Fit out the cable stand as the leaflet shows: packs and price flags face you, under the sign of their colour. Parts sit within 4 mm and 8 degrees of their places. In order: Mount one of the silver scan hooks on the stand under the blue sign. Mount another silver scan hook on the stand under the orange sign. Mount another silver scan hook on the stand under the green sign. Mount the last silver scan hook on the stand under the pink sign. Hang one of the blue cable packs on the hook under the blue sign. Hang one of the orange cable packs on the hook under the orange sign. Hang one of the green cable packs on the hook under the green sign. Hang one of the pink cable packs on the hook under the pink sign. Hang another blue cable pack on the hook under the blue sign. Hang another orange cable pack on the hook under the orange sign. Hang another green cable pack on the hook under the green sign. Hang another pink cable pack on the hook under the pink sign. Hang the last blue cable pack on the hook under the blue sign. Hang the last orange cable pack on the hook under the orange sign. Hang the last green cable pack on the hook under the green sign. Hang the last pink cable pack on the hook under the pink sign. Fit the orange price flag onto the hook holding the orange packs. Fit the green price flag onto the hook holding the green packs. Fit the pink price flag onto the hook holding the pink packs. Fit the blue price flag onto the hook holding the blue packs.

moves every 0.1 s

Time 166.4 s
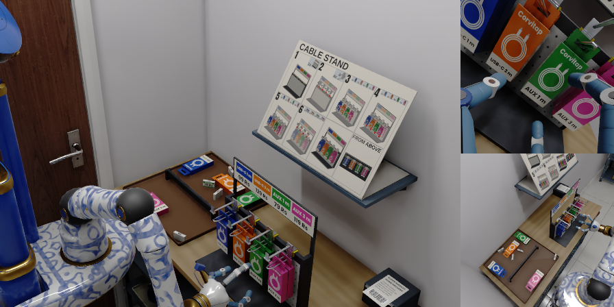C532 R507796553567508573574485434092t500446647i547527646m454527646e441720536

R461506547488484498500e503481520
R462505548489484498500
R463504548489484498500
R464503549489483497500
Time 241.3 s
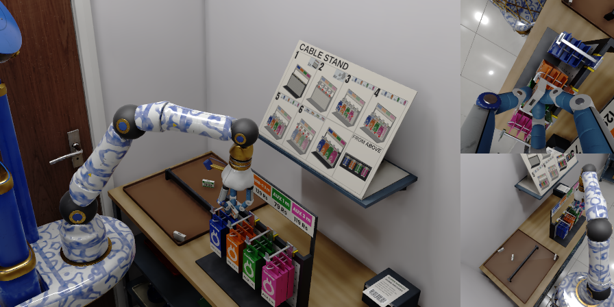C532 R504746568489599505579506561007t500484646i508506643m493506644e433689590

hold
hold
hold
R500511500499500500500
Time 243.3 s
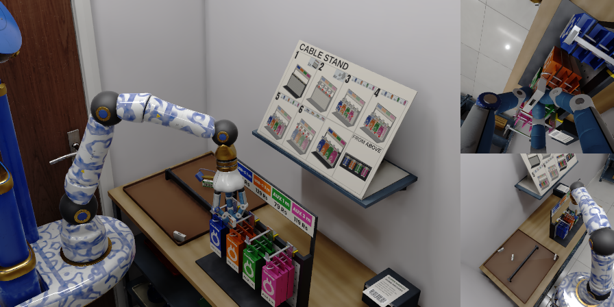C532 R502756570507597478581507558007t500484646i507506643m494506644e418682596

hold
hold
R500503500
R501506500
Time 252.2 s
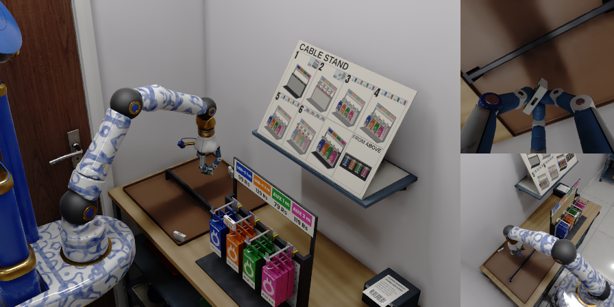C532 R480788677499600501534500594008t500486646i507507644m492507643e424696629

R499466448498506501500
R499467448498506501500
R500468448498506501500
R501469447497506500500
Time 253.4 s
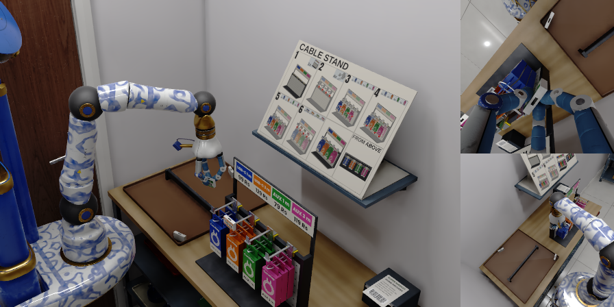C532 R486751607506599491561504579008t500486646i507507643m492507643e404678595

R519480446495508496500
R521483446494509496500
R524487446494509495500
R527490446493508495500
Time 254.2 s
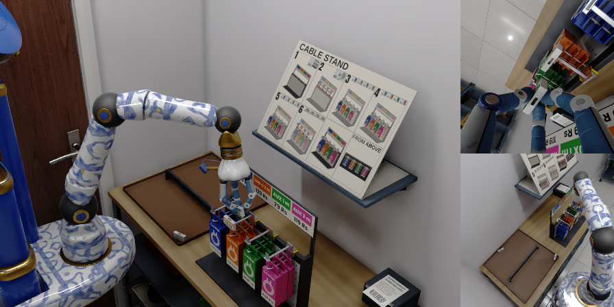C532 R509743561512595472579508560008t500486646i507508643m492507643e419682594

R523511466495505498500e528512503
R514508482i497494498
R505503494499501498500
hold
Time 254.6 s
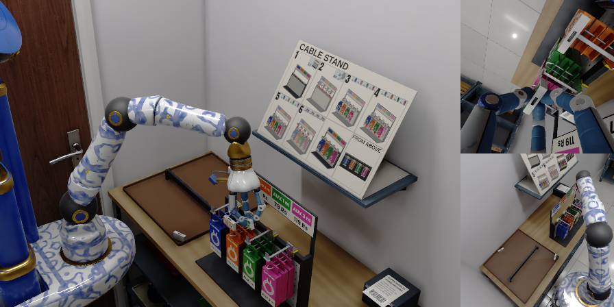C532 R513746554512594469582508557008t500486646i507507644m492507643e427686595

hold
hold
hold
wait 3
R499511500501499500500
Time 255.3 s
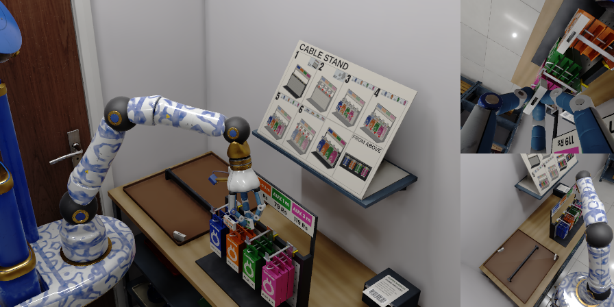C532 R513747554513594469582508557008t500486646i507507644m492507643e427685595

R498520500502499501500
R498518500
R499512500501500500500
R500507500
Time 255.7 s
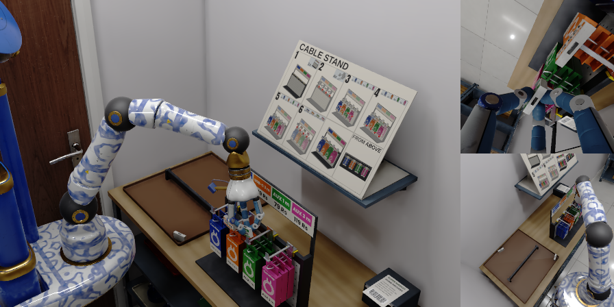C532 R513754554512595471581507558008t500486646i507507644m492507643e427686595

hold
R501501499
R501500498501500501500
R502500497505499504500
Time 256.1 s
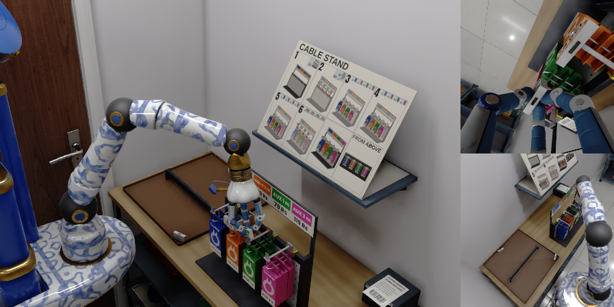C532 R513754554511596473581507558008t500486646i507507644m492507643e428686594

R503500496510499507500
R503501496512499509500
R502502496512499509500
R502503498511500508500
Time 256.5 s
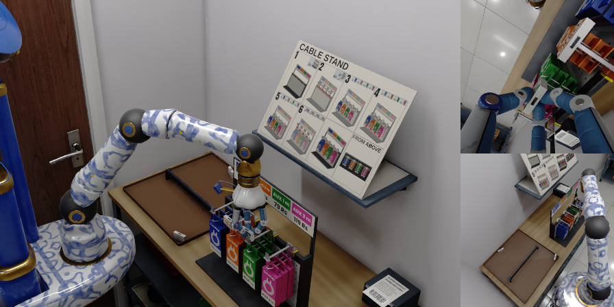C532 R514755553499599489579507560008t500486646i507507644m492507643e437692589

R501504498509500506500
R501503499505500504500
hold
hold
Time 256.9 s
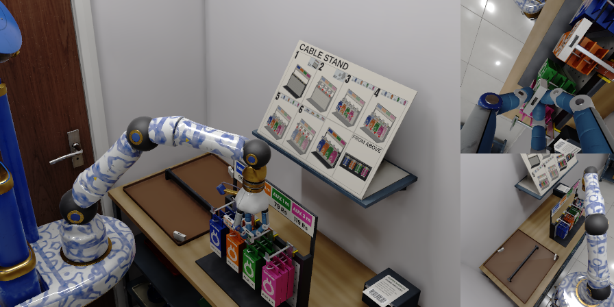C532 R514756553494600496579508561008t500486646i507507644m492507643e442696585

hold
R500503500
R501506500
R501507500
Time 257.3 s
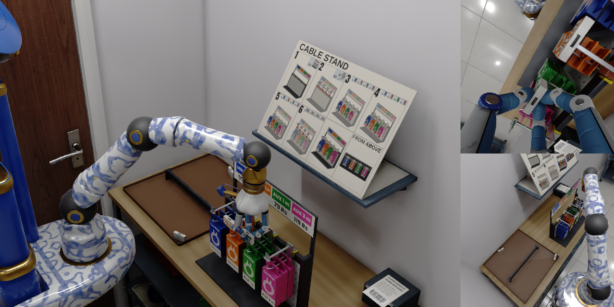C532 R514758552494600496579508561008t500486646i507507644m492507643e443696585

R501506500500500499500t500506497i498496498m502497499
R501504501t500502499i499499499m501499499
Rt500499500i501500500m499500500
Rt500499500i502501500m499501500
Rt500499499m498501500
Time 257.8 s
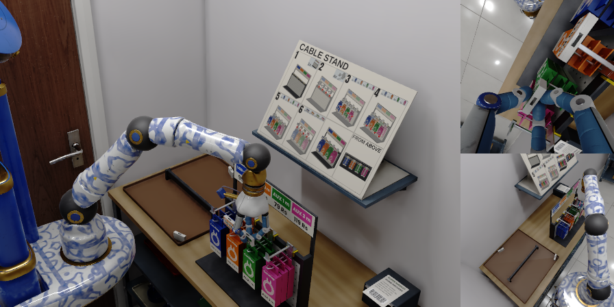C532 R515759553495600496579507561010t500483647i508508644m491508643e442696586

Rt500498499i503502500m497502500
Rt500497499i504502500m496502500
Rt500497500m498501500
Ri503501501m498501501
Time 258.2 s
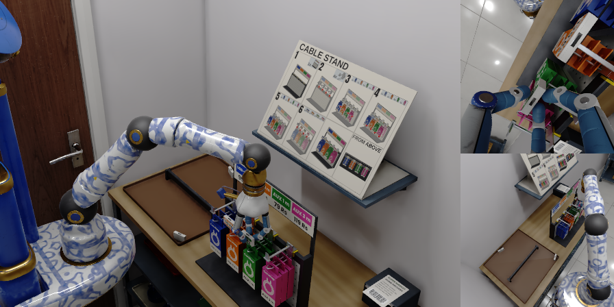C532 R515759553495600496579507561018t500480646i512510644m488509643e442696586

Ri504501502m497501502
Ri505501502m495501502
Rt500499500m495501502
Ri503500501
R500497500t500496500i505502501m495502501
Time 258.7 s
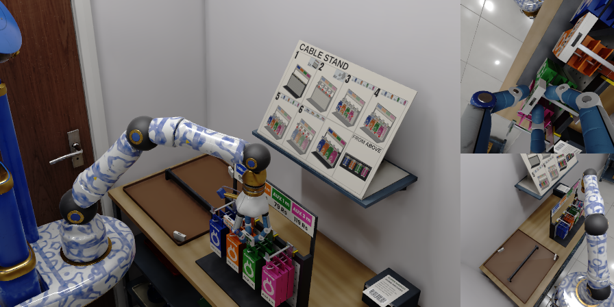C532 R515759553495600496579507561024t500479646i516510646m483511646e442696586

R499485501500502500500t500496501i505502501m495502501
R496474504500505500500
R487474515500514500500t500498500
R478480527499523499500
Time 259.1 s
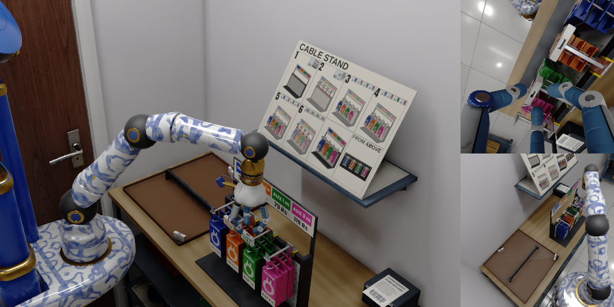C532 R512751556494600496585507552033t500475647i521512647m479512647e440693587

R472485533499529499500
R470488534499531499500
R470492535499532499500
R469495535499532500500
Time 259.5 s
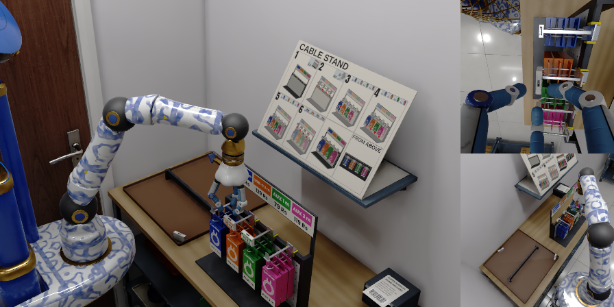C532 R500745571495600496599505509034t500475646i521512647m479512647e424684594

R470499534500531500500
R472503533500531500500
R472508531499532500500
R474512530498532500500
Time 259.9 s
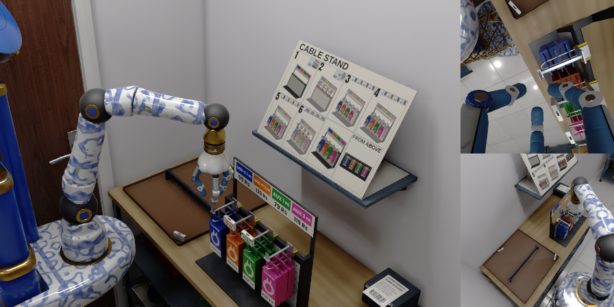C532 R487747585494600497592504461034t500475646i521512647m479512647e409679594

R476517529498532500500
R478522528498532500500
R480527525497532500500
R481530523497531499500
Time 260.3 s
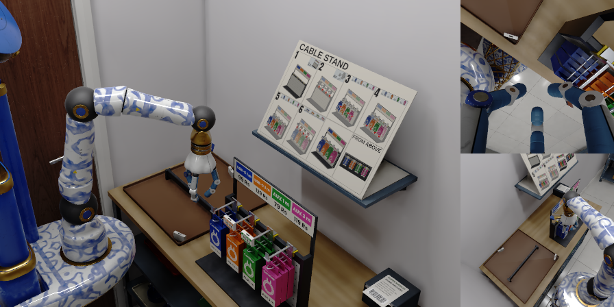C532 R476756597493600495563501423034t500475646i521512647m479512647e402677592

R483533522497531499500
R484536520496532499500
R485539519496532499500
R485540518496531498500
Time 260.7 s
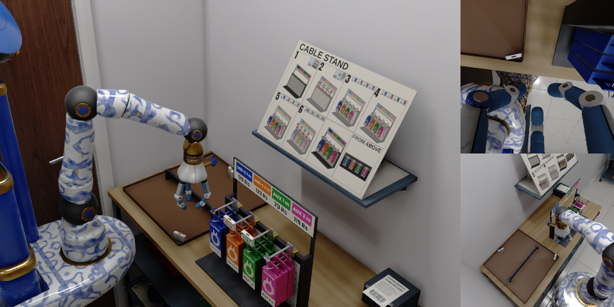C532 R469772606491599492521494402034t500475646i521512647m479512647e402677595

R485541517495531498500
R486542517495531498500
R486544515495530497500e512507526
R487544513495529496500
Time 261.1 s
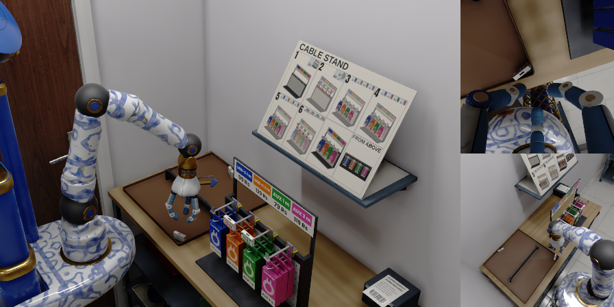C532 R462791612489599487474485405034t500475646i521512647m479512647e407679604

R489539512495524496500
R492532508496518496500
R495518504498510498500
hold
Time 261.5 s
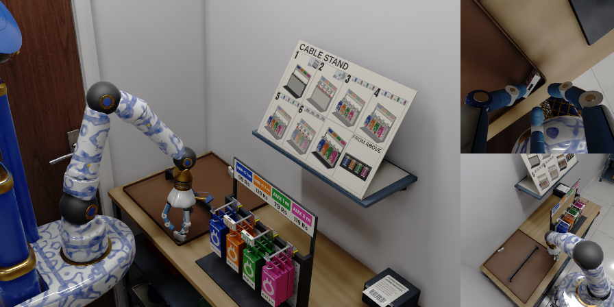C532 R458805616490598484448481417034t500475646i521512647m479512647e411683614

R500500500
hold
R500501500
R498509500
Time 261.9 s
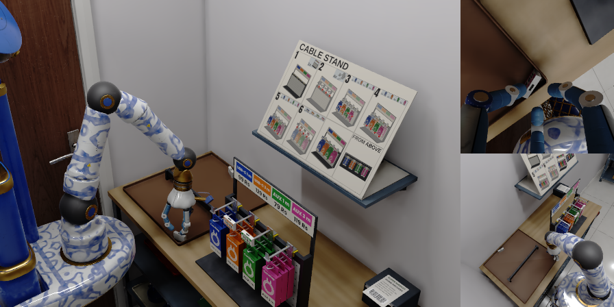C532 R458805616490598484448481417034t500475646i521512647m479512647e411683614

R497517501
R499519501500501499500
R500517500
R500509500500500500500
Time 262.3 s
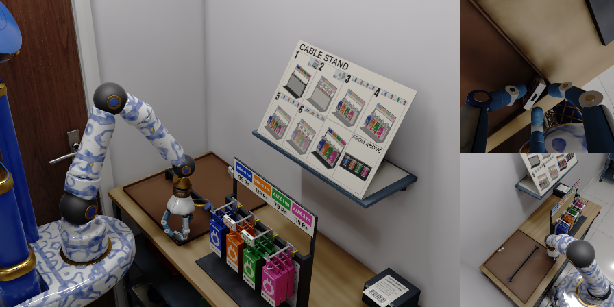C532 R458813616490598484447481417034t500475646i521512647m479512647e415686619

R500502500
hold
Rt500502500i498499500m502499500
Rt500508500i493496500m507496500
Rt500505500i497498500m503498500
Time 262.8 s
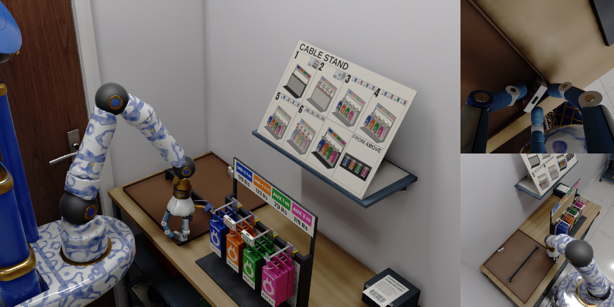C532 R458813616490598484447481417030t500477646i520512647m480512647e415687619

Rt500504499i494496498m506496498
Rt500507497i490494495m510494495
Rt500508497i488493495m511493495
Ri491495496
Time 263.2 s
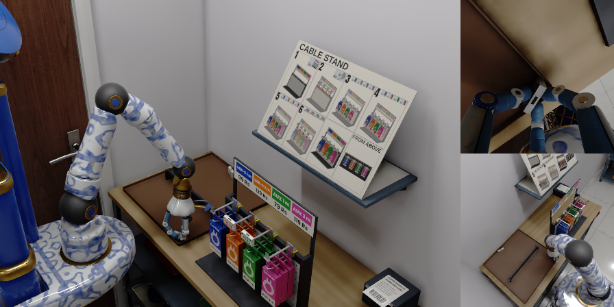C532 R458814616490598484447481417012t500484645i511507644m489507643e416687619

Rt500506498i495497498
R500498500t500507497i498497499m502497499
R500488499i499496499
R500478499t500507497m502496499
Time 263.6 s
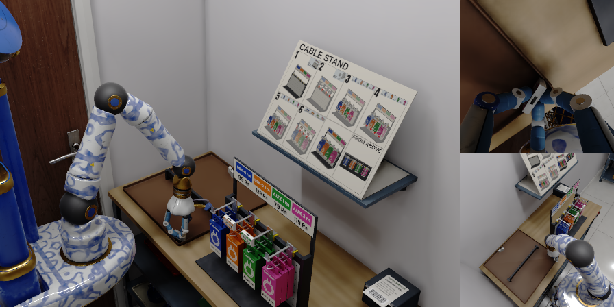C532 R458811616490598484447481417008t500484645i508506643m492506643e414686618

R500475500i499495499
R500477500
R500486500i496496498m504496498
hold
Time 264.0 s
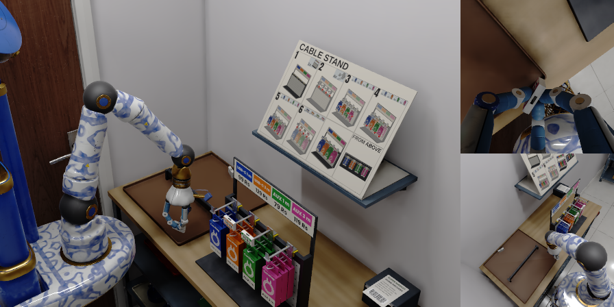C532 R458802616490598484447481417008t500484645i508506643m492506643e409682612

hold
hold
R500499499
R500495500e500495499
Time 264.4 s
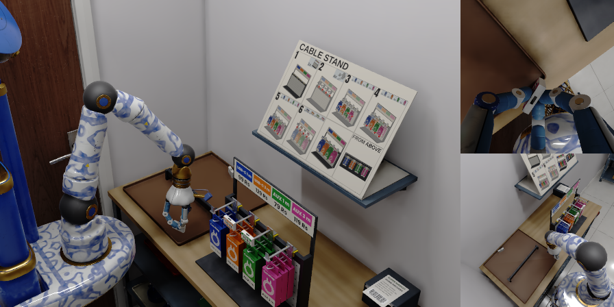C532 R458802616490598484447481417007t500484645i507506643m493506643e409682612

R500488500e500488499
R500481500e499481499
R500475500e498478497
R500474500e498478497
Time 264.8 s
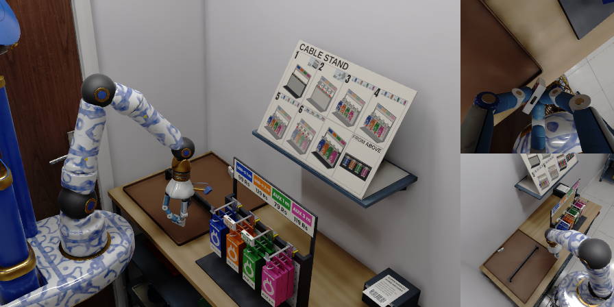C532 R458794616490598484447481417007t500484645i507506643m493506643e408675611

R500478500e499479499
R500480500e500480501
R500481500e501480501
R500484500e502481503
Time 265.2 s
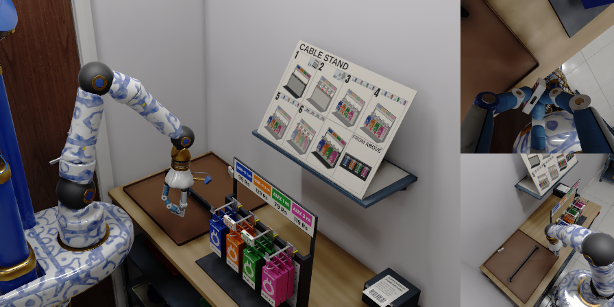C532 R458785616490598484447481417007t500484645i507506643m493506643e408666611

R500490500e503486504
hold
hold
hold
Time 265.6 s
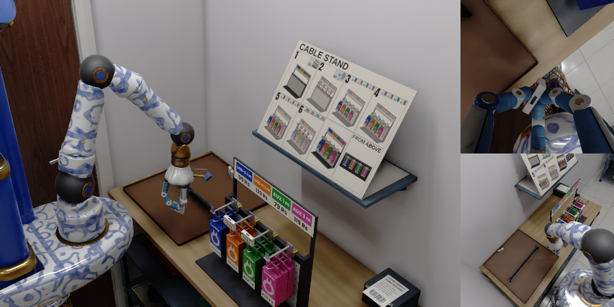C532 R458782616490598484447481417007t500484645i507506643m493506643e409662612

hold
hold
R507492497504492503500
R514485495507483505500
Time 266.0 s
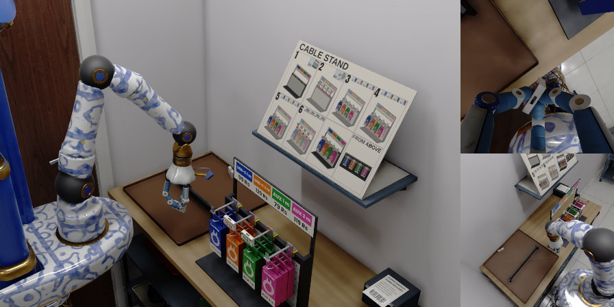C532 R460780616488598487455483412007t500484645i507506643m493506643e409662611

R518482493508479505500
R518481493508477505500
R518480492508477504500
R517480490508477503500
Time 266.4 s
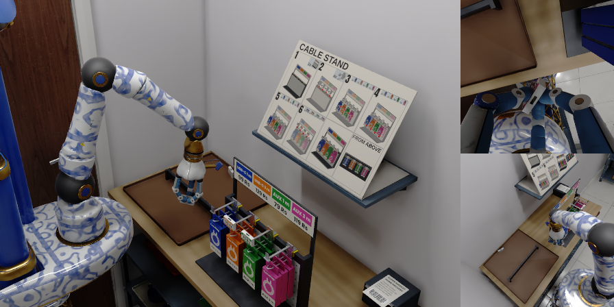C532 R468772613485599495488493401007t500484645i507506643m493506643e412662606

R516479489508476502500
R516478488507475501500
R516478486507475500500
R516478485506476500500
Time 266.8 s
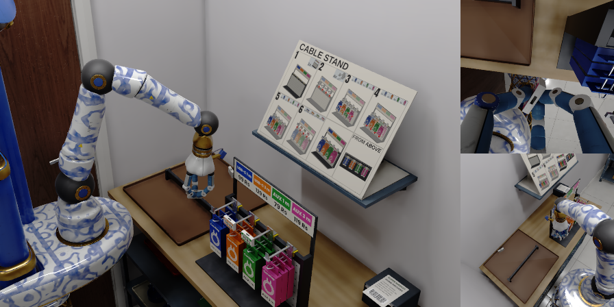C532 R475762607485599501526505404007t500484645i507506643m493506643e413661602

R516477484505476499500
R516477483504475499500
R516478481503475498500
R518479479502475498500
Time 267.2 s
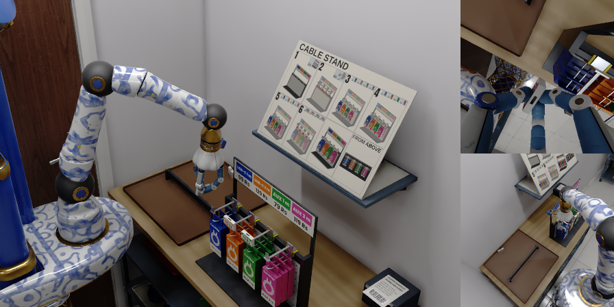C532 R482752600487599502560509420007t500484645i507506643m493506643e414661598

R519480476501475497500
R520482474500475497500
R521484471499475497500
R523486469498475497500
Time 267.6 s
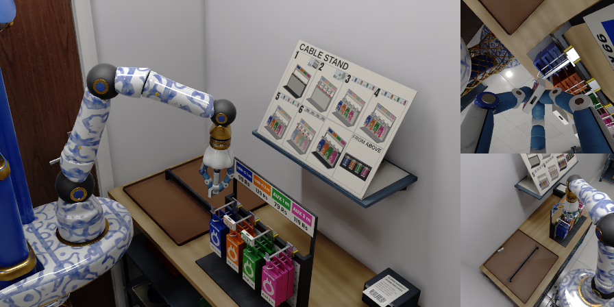C532 R492745588491600498586506449007t500484645i507506643m493506643e417662596

R524488467497475497500
R524490466496475497500
R525493465495475497500
R526495463494475498500
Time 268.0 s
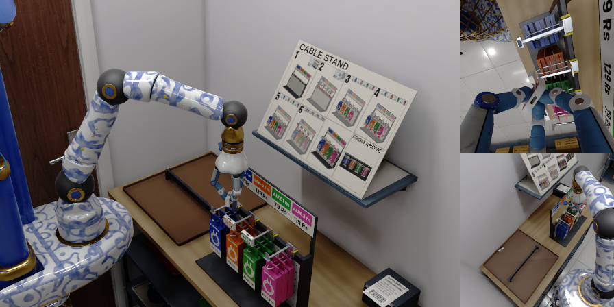C532 R503741572498600491599501484007t500484645i507506643m493506643e424665594

R526497462494475498500
R526499462494475498500
R525501462493476498500
R525502462493476498500
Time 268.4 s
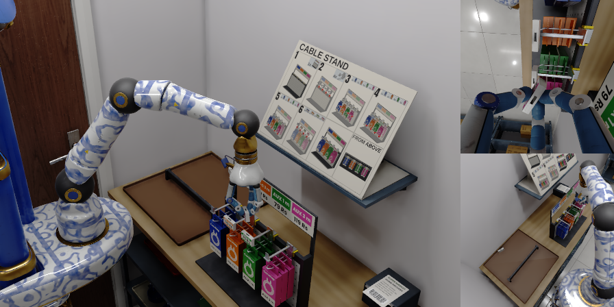C532 R515741555505598483598499522007t500484645i507506643m493506643e433669590

R525505462493475498500
R524508463493476499500
R521511469494479499500
R517512475495483499500
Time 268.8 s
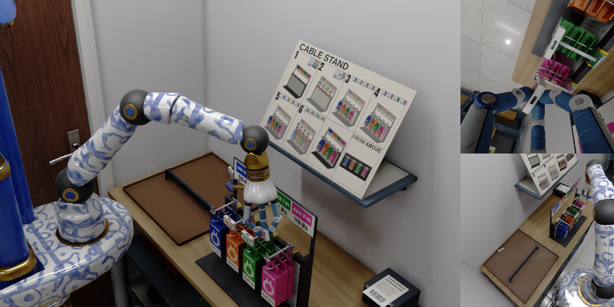C532 R525745540512597477585502553007t500484645i507506643m493506643e440674583

R509508486497490499500
hold
hold
hold
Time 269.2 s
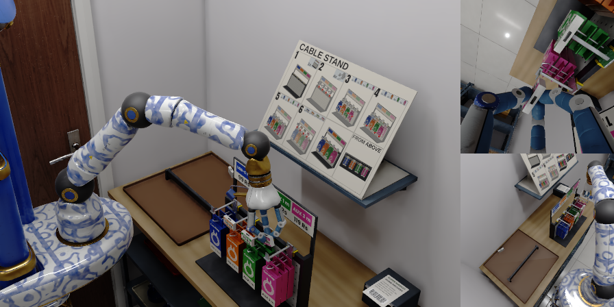C532 R526746538514596477582502558007t500484645i507506643m493506643e442675582

R500510501501500500500
R499520501
R499519501501499500500
R499512501
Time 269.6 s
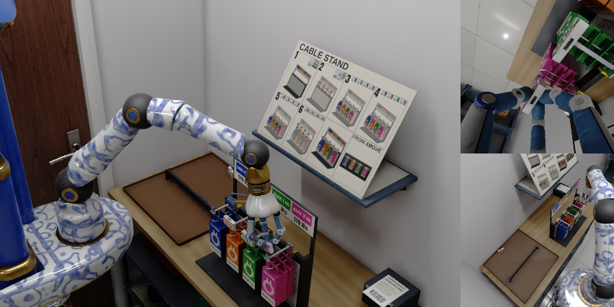C532 R526753538514597478581501558007t500484645i507506643m493506643e442676581

R500506500
hold
R501500499
R501500498501500501500
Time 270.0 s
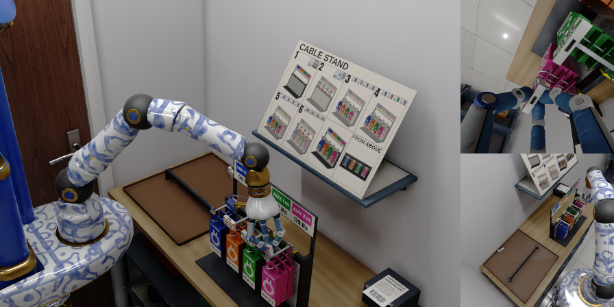C532 R526754538514597478581501559007t500484645i507506643m493506643e443676581

R502500497505500504500
R503501496510500508500
R503501495512500509500
R503502496512499509500
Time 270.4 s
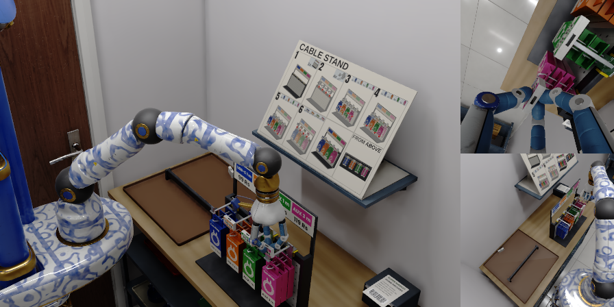C532 R527754537503600492581502559007t500484645i507506643m493506643e449683575

R501503498511499508500
R501504498509500506500
R501503499505500504500
hold
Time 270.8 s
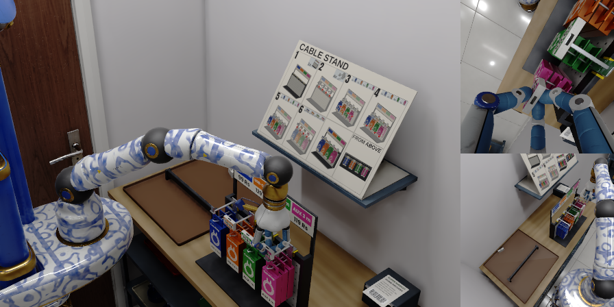C532 R527755536495600503580502560007t500484645i507506643m493506643e455694567

hold
hold
R500503500500500499500
R501506500
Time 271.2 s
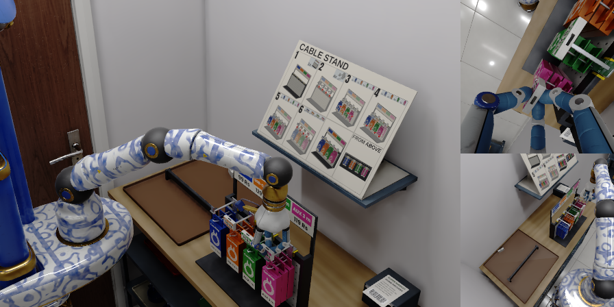C532 R527756536496600503580502560007t500484645i507506643m493506643e455694567

R501507500501500499500
R502507500t500505498i497497498m502497498
R501504501500500499500t500502499i499499499m501499499
Rt500499500i501500500m499500500
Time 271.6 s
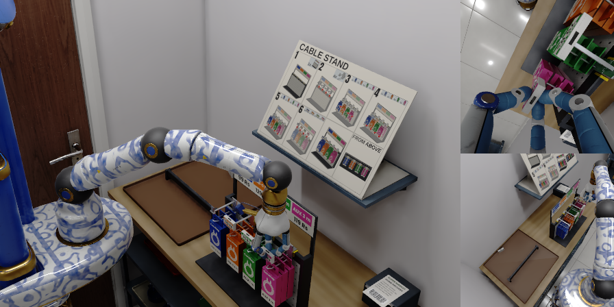C532 R528759536497600503580501560008t500483646i507506643m493506643e455693567

Ri502501500m499501500
Rt500499499i502501500m498501500
Rt500499499i503502500m497502500
hold
Rt500499500
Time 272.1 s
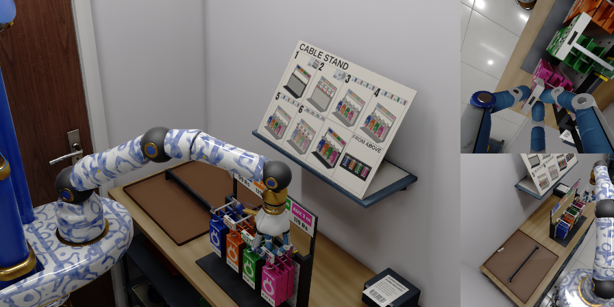C532 R528759536497600503580501560014t500480645i510507643m490507643e455693567

hold
hold
R499486501t500493501i509504502m492504502
R496473505499498501500i510505503m490505503
